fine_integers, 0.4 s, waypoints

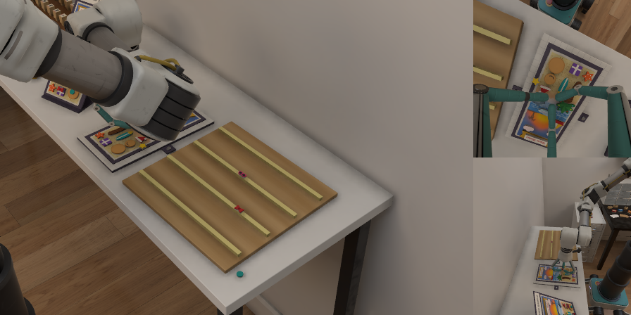R 428 148 14, 3 1 -100, 4 100 1, 15, tips 0 -14 167, 12 7 167, -12 7 168. Base. Camera -70 -912 925, 45 62 -65, 81 -59 0
42794,14827,1371,588,31094,160,1452,0,-1387,16735,1152,653,16748,-1220,660,16760,0,0,0

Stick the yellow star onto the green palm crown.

41817,10483,1409,1582,31486,1326,1419,0,-1361,16721,1162,647,16732,-1147,673,16752,0,-29,2
